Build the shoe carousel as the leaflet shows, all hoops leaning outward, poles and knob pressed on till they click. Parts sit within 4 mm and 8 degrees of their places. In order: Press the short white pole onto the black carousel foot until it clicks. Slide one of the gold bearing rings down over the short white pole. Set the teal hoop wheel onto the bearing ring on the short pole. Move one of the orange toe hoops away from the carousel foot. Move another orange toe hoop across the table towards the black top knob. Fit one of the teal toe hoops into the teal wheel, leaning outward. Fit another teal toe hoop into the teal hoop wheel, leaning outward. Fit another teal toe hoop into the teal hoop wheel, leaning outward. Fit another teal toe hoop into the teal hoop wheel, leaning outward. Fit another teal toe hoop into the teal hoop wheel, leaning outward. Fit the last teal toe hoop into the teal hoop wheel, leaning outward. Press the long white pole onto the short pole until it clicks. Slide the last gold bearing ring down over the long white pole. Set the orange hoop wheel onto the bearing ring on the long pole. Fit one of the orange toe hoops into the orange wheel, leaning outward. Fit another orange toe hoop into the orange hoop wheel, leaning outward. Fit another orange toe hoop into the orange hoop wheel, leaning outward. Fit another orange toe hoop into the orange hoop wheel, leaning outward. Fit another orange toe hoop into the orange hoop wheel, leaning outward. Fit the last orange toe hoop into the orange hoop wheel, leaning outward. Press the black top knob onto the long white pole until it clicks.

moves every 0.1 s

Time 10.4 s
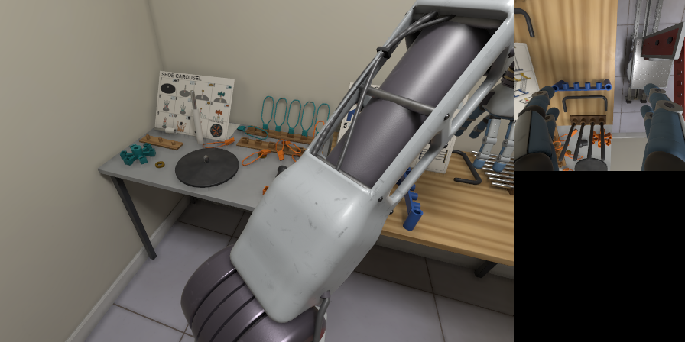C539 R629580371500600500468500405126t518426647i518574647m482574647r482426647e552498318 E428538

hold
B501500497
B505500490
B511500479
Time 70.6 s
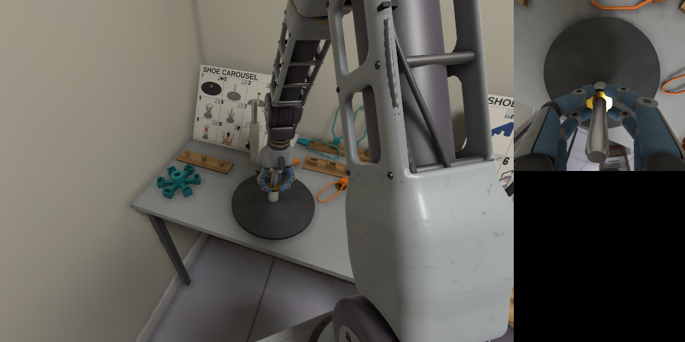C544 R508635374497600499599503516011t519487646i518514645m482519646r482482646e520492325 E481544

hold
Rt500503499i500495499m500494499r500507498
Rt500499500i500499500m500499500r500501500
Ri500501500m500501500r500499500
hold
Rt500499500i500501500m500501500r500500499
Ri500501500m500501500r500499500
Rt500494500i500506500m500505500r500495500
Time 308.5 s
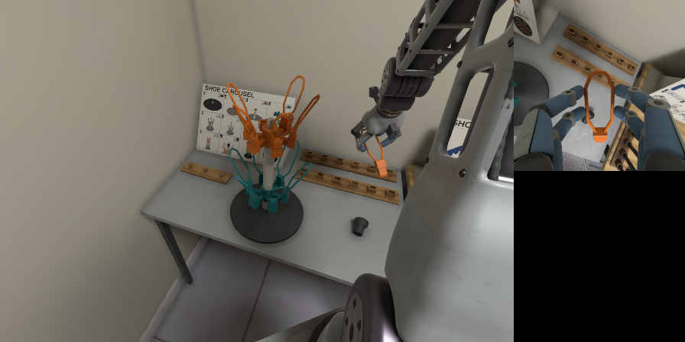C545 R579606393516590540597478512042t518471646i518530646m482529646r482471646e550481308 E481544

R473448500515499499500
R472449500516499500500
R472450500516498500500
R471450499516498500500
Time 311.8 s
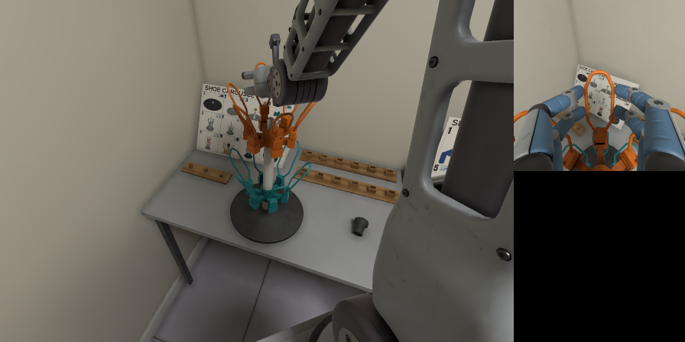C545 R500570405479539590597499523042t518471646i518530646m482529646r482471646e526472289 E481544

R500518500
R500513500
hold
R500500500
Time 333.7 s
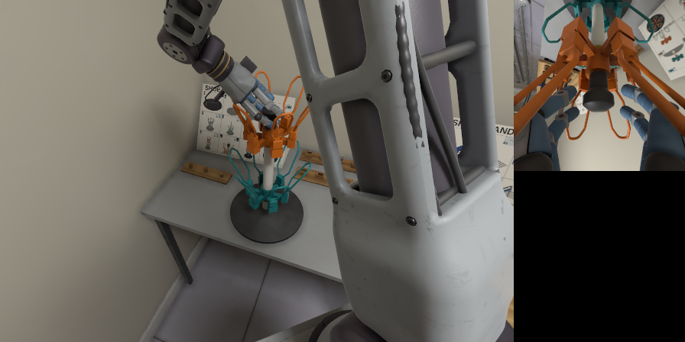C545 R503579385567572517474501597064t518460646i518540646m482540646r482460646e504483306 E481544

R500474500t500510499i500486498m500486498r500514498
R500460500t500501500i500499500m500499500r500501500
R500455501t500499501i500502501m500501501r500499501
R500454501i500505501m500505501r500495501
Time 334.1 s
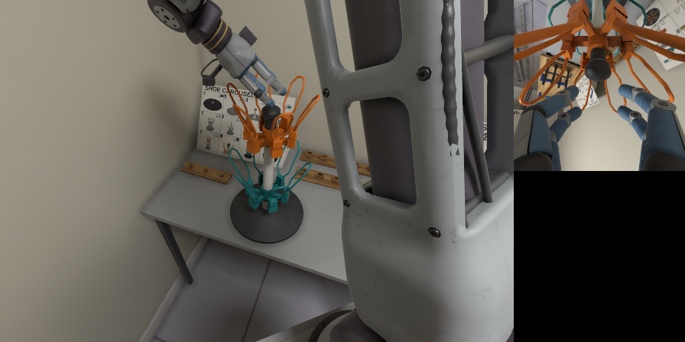C544 R503563385567573517474500597058t518462647i518537646m482537647r482463647e507480301 E481544

R500457500t500499500
R500465500
R500474500
R500487500
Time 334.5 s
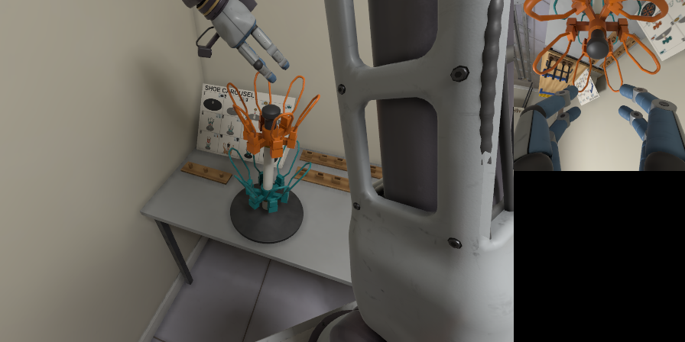C545 R503550385567573517474501597059t518462646i518538646m482538647r482462647e510478297 E481544

hold
R500500500
hold
hold
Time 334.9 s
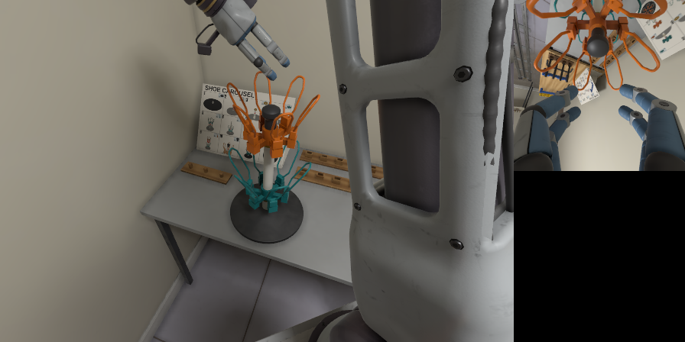C544 R503549385567572517474501597059t518462646i518538646m482538647r482462647e510478297 E481544

hold
hold
hold
hold
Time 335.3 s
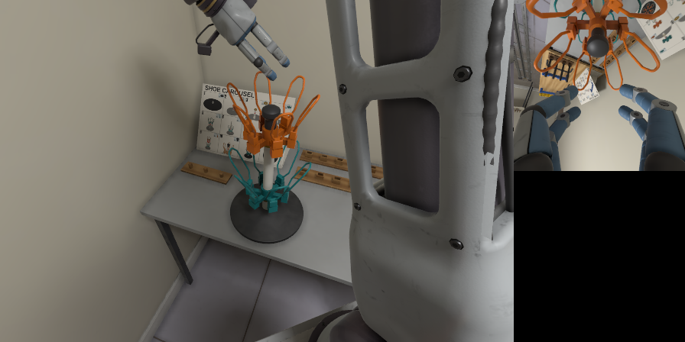C544 R503549385567572517474501597059t518462646i518538646m482538647r482462647e510478297 E481544

done
